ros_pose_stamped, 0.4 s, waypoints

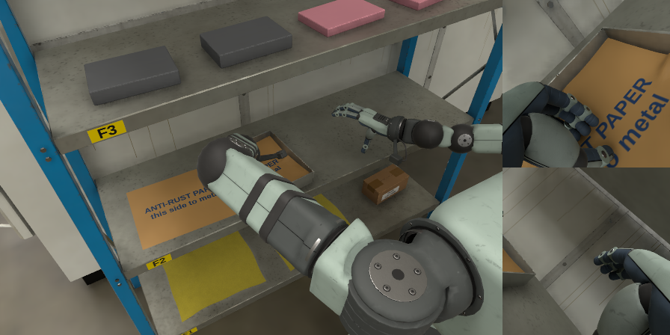R 563 -139 664, 58 33 -74, 68 30 67, 81, tips 12 -24 95, 18 102 96, 3 103 97, -10 104 94. L 654 101 567, 3 -23 -97, -99 13 -6, 23, tips 13 -21 104, 18 -57 105, 4 -57 105, -10 -59 103. Camera -69 429 1336, 66 -29 -69, -46 -89 -6
right_pose: {position: {x: 0.5631, y: -0.1389, z: 0.6637}, orientation: {x: 0.501, y: 0.788, z: 0.317, w: 0.166}}
right_gripper: {position: 0.0806}
right_thumb: {thumb_x: 0.0117, thumb_y: -0.0237, thumb_z: 0.0953}
right_index: {index_x: 0.0183, index_y: 0.1023, index_z: 0.0962}
right_middle: {middle_x: 0.0031, middle_y: 0.1031, middle_z: 0.0973}
right_ring: {ring_x: -0.0103, ring_y: 0.1036, ring_z: 0.0938}
left_pose: {position: {x: 0.6541, y: 0.1007, z: 0.5670}, orientation: {x: 0.651, y: -0.750, z: 0.097, w: 0.067}}
left_gripper: {position: 0.0227}
left_thumb: {thumb_x: 0.0129, thumb_y: -0.0214, thumb_z: 0.1044}
left_index: {index_x: 0.0176, index_y: -0.0567, index_z: 0.1054}
left_middle: {middle_x: 0.0037, middle_y: -0.0566, middle_z: 0.1048}
left_ring: {ring_x: -0.0099, ring_y: -0.0592, ring_z: 0.1030}

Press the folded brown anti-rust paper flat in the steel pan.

right_pose: {position: {x: 0.5634, y: -0.1385, z: 0.6635}, orientation: {x: 0.501, y: 0.789, z: 0.315, w: 0.166}}
right_thumb: {thumb_x: 0.0129, thumb_y: -0.0243, thumb_z: 0.0957}
right_index: {index_x: 0.0182, index_y: 0.1023, index_z: 0.0961}
right_middle: {middle_x: 0.0032, middle_y: 0.1031, middle_z: 0.0972}
right_ring: {ring_x: -0.0102, ring_y: 0.1038, ring_z: 0.0936}
left_pose: {position: {x: 0.6453, y: 0.1046, z: 0.6218}, orientation: {x: 0.652, y: -0.748, z: 0.087, w: 0.083}}
left_gripper: {position: 0.0806}
left_thumb: {thumb_x: 0.0096, thumb_y: 0.0147, thumb_z: 0.1004}
left_index: {index_x: 0.0176, index_y: -0.0936, index_z: 0.0994}
left_middle: {middle_x: 0.0027, middle_y: -0.0947, middle_z: 0.0998}
left_ring: {ring_x: -0.0110, ring_y: -0.0935, ring_z: 0.0985}
